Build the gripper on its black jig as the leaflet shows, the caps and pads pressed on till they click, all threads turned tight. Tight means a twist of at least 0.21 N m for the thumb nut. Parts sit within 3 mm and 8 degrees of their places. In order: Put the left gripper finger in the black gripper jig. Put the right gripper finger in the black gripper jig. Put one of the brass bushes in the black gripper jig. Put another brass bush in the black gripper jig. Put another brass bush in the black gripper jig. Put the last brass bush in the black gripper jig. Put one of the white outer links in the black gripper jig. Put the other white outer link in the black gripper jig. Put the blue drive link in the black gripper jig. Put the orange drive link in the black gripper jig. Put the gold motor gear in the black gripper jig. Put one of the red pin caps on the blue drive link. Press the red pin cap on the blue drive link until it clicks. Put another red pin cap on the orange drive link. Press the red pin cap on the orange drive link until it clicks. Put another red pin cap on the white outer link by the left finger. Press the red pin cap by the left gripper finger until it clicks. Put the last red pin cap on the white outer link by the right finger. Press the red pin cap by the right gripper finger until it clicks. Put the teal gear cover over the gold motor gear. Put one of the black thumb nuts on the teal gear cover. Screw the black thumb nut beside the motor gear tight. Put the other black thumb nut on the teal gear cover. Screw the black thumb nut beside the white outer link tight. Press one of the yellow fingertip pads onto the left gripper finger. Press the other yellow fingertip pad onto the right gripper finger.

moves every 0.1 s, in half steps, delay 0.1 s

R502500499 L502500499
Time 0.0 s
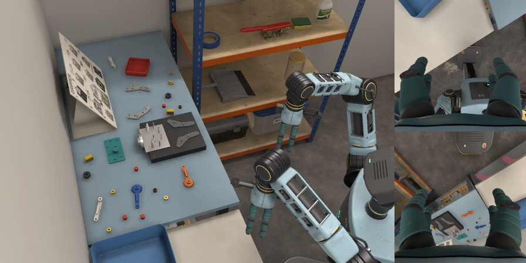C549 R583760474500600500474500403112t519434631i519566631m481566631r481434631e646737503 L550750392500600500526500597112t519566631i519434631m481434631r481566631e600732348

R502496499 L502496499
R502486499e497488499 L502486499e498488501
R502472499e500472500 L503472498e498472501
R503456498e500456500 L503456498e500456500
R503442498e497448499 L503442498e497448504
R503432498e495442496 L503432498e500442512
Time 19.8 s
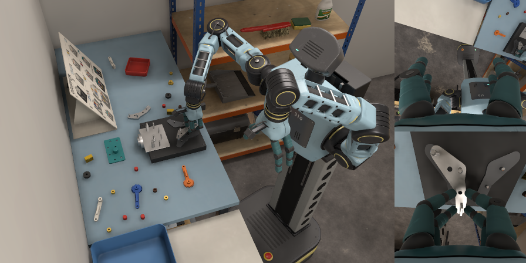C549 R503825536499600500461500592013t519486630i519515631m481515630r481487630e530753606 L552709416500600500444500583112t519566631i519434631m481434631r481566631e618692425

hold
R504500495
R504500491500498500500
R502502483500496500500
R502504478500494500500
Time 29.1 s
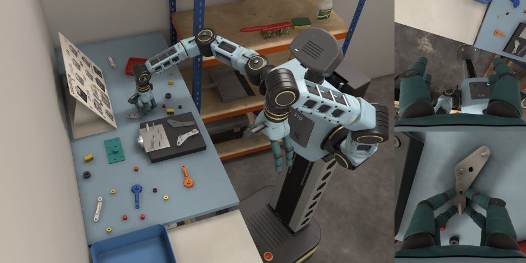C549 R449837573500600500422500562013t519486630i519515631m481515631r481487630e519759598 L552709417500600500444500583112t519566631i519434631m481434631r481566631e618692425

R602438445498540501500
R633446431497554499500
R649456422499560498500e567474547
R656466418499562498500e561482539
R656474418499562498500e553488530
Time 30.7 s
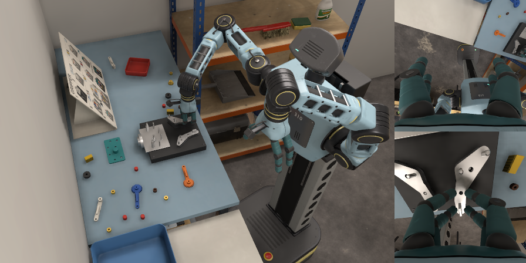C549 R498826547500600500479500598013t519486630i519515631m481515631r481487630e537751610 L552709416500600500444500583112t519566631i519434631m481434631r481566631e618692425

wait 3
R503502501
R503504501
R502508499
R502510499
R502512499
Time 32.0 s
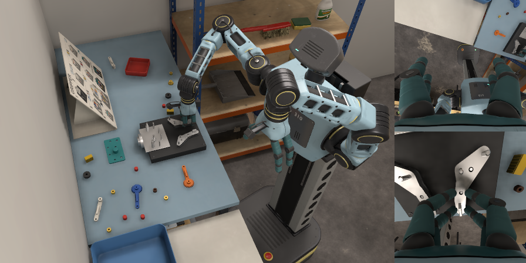C549 R498830547500600500479500598013t519486630i519515630m481515631r481487630e536751609 L552709417500600500444500583112t519566631i519434631m481434631r481566631e618692425

hold
hold
R502498499
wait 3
R502500499t499517492i500471484m500471484r500527485
R502502499t500508497i500487495m500487495r500512495
Rt500499500i500501500m500501500r500499500
R502502499498500501500t500497500i500503500m500503500r500497500
Rt500496500i500504500m500504500r500496500
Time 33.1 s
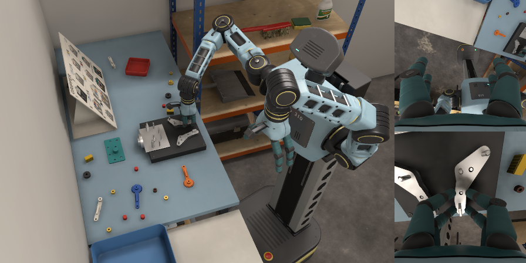C549 R498830547500600500479500598017t519484630i519518631m481517631r481485631e535751609 L552709416500600500444500583112t519566631i519434631m481434631r481566631e618692425

Rt500494500i500505500m500505500r500494500
Rr500494500
Ri500502500
R504494500m500501500
R504488500
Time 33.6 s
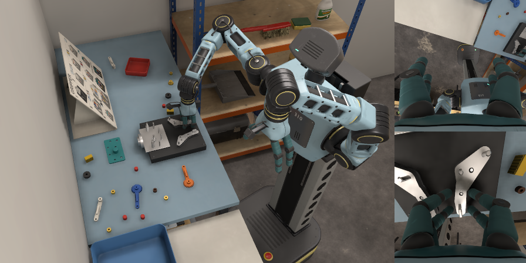C549 R497830547500600499479501598028t519478630i519522631m481522631r481478631e536751609 L552709416500600500444500583112t519566631i519434631m481434631r481566631e618692425

R503476498502500499500
R502460495
R499438478502502499500
R495416455501506497500
R490404421501510497500
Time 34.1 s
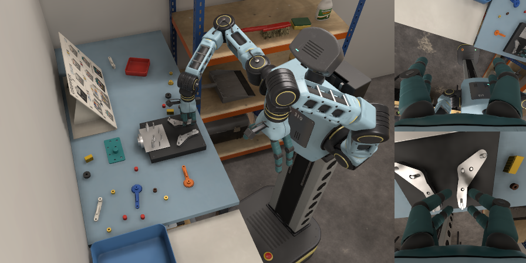C549 R497822544500600500480500598028t519478630i519522631m481522631r481478631e535751609 L552709417500600500444500583112t519566631i519434631m481434631r481566631e618692425

R483408388502514495500
R478422361501518493500
R475438344501520490500
R477456334501522490500e376524363
R477470330500522491500
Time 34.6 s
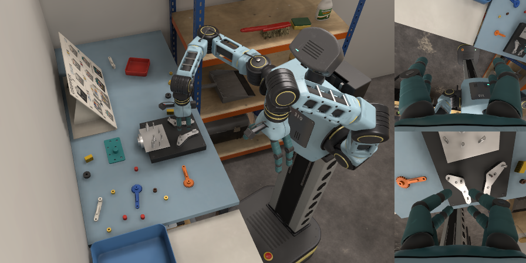C549 R492807518506600501492500600028t519478630i519522631m481522631r481478631e513757591 L552709416500600500444500583112t519566631i519434631m481434631r481566631e618692425

R477484330500522491500
R477496327500522491500
R476510328498522492500
R477524330499522494500
R477540334497522495500
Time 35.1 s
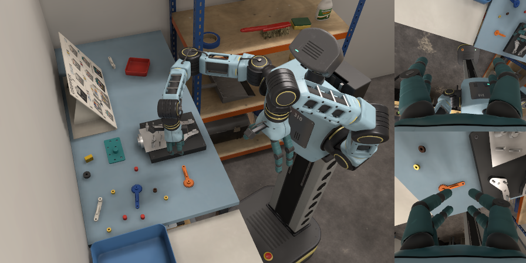C549 R487807484513599500507499600028t519478630i519522631m481522631r481478631e499760558 L552709416500600500444500583112t519566631i519434631m481434631r481566631e618693425

R479558342497520495500
R482574364495518496500
R485586394496514497500
R491584430497510499500
R494568460
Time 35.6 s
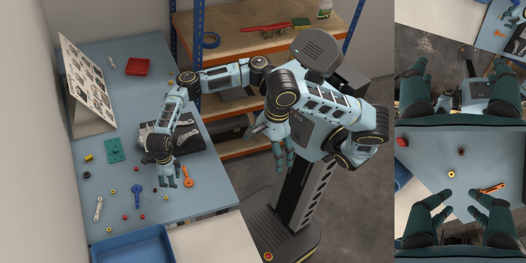C549 R484820459518598498518498598028t519478630i519522631m481522631r481478631e500765532 L552709416500600500444500583112t519566631i519434631m481434631r481566631e619693425

R497546481
R499526494
hold
hold
hold
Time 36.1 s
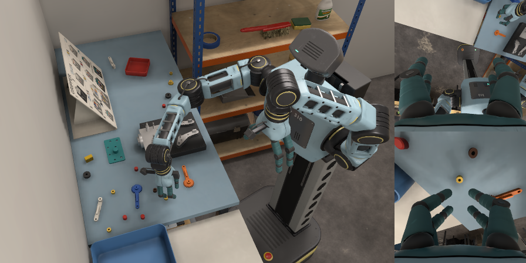C549 R483826456517598497519499598028t519478630i519522631m481522631r481478631e501768529 L552709416500600500444500583112t519566631i519434631m481434631r481566631e619693425

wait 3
R501500502
hold
hold
R501498502
hold
hold
R501504502498502501500
R501510502
R501522502
R501534502
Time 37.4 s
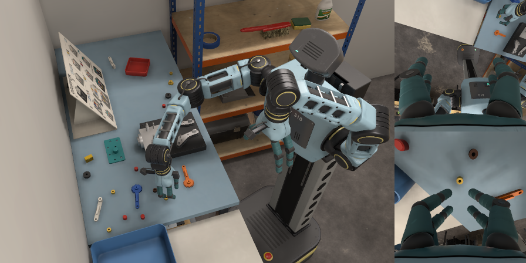C549 R483828456517599497520500598028t519478630i519522631m481522631r481478631e501768529 L552709416500600500444500583112t519566631i519434631m481434631r481566631e618693425

R501544502
R500548500
R500542500
R501534502t500505500i500495500m500494500r500505500
R501522502t500501500i500498500m500498500r500501500
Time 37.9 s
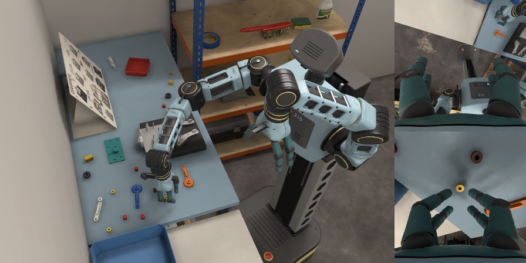C549 R482836456517598497520500598027t519478630i519522631m481522631r481478631e503772528 L552709416500600500444500583112t519566631i519434631m481434631r481566631e618693425

R502514503t500503499i500493498m500493498r500506499
Rt500504500i500496500m500495500r500504500
Rt500503501
Rt500503501i500498501m500497501r500503501
Rt500504501i500497501m500497501r500503501
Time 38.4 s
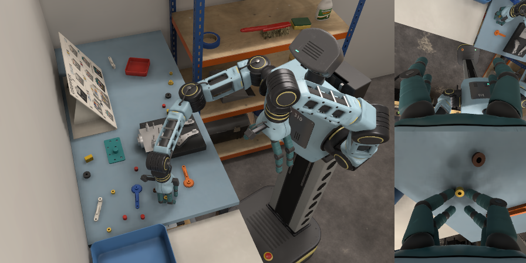C549 R482838456517599496520500598016t519484631i519516631m481515631r481484630e503772528 L553709416500600500444500583112t519566631i519434631m481434631r481566631e618693425

R503502501t500504500i500496500m500498500r500504500
Rt500503499i500495499m500495499r500504499
Rt500506497i500491496m500491496r500508496
Ri500490496m500491496r500508496
R503498501t500506498i500490497m500493497
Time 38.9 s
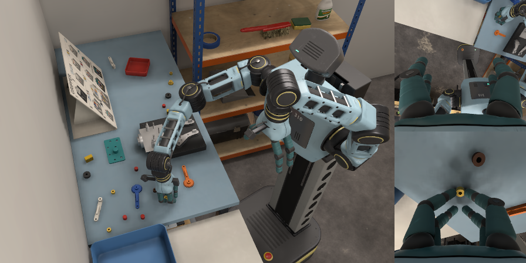C549 R482838456516599496520500598011t519487630i519514631m481507629r481491629e503772528 L552709416500600500444500583112t519566631i519434631m481434631r481566631e618693425

R503492501i500490497r500504499
R503480505
R506462515500498500500t500504499i500493498m500499500r500500501
R515448544500496500500t500503500i500496499m500501501r500498501
R528442587500492500500t500503499
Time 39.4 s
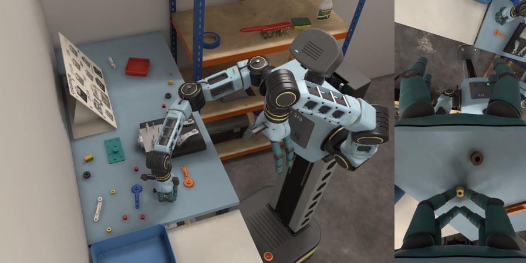C549 R483835457517599497519500598011t519486631i519514631m481506629r481492629e501771532 L552709416500600500444500583112t519566631i519434631m481434631r481566631e618693425

R534442627500490500500i500495498
R535448654501488497500t500504498i500493497m500499499r500501499
R529452667501488497500i500492497m500498499r500502499
R517458671503488496500t500505499i500492497m500497499r500503499
R499462672503486496500t500506498i500491497m500496499r500504499
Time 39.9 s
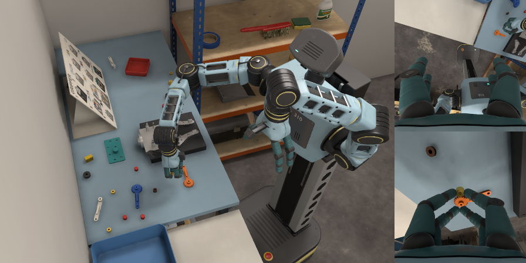C549 R488825483516599497513501599011t519486631i519513631m481506629r481491629e500766562 L552709416500600500444500583112t519566631i519434631m481434631r481566631e618693425

R480466669503486496500
R460470666503486496500i500490496m500496498
R441474661503486498500
R431480648502488499500
R430488630502488499500
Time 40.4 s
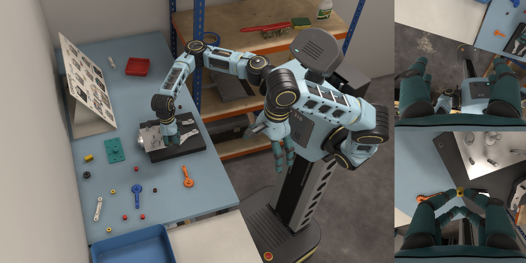C549 R481818516517598498504501600010t519487631i519513631m481505629r481492629e509761585 L552709417500600500444500583112t519566631i519434631m481434631r481566631e618693425

R441496604
R456504573502494499500
R474506544503496501500
R489504522
Rt500504499i500493498m500500499r500501500
